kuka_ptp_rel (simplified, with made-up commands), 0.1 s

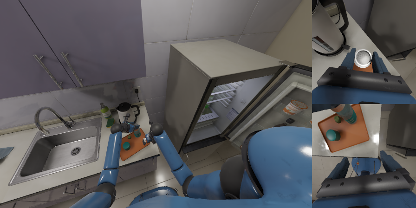R joints -18 0 116 4 -102 -170, 448 -78 185, 21 14 -97, 18 -98 -10, 94. L joints -12 13 88 25 -64 144, 616 12 178, 49 -49 -72, -71 -70 0, 50. Torso joints 845. Base. Head -16 46. Camera 107 -21 923, 67 -19 -72, -27 -96 0

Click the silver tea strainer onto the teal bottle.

R: PTP_REL {A1 -0.07, A2 -0.02, A3 0.06, A4 -0.04, A5 -0.02, A6 0.05}
L: PTP_REL {A1 0.07, A2 -0.06, A3 -0.12, A4 0.29, A5 0.21, A6 -0.16}
L: GRIP(36.0)
